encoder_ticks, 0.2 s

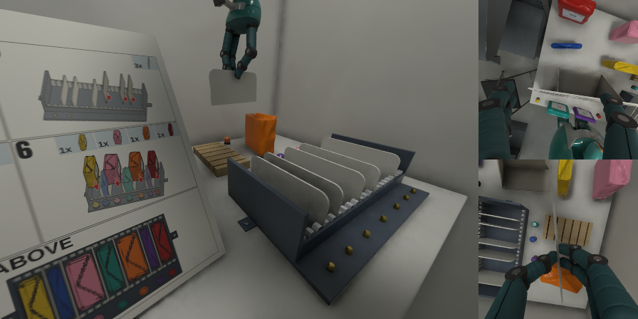R joints 132 9 112 89 75 99 113, 492 -374 238, 2 19 -98, 100 -1 2, 0, tips 0 -7 145, 12 6 146, -12 7 146. L joints 121 58 -65 79 -72 113 -36, 507 169 358, 0 0 -100, 0 -100 0, 126, tips 0 75 145, 12 -74 147, -12 -74 147. Torso joints 447. Base. Head -45 24. Camera 171 -65 202, 65 -64 -41, -71 -71 0
3551,2152,3325,3062,2899,3175,3328,0,0,-7,145,12,6,146,-12,7,146,3425,2705,1306,2947,1228,3329,1638,126,0,75,145,12,-74,147,-12,-74,147,447,0,0,2048,1537,2322

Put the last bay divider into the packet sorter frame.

3572,2139,3323,3193,2840,3145,3100,0,0,20,127,12,-17,134,-12,-14,135,3427,2706,1307,2948,1228,3331,1639,126,0,75,145,12,-74,147,-12,-74,147,446,0,0,2048,1538,2322
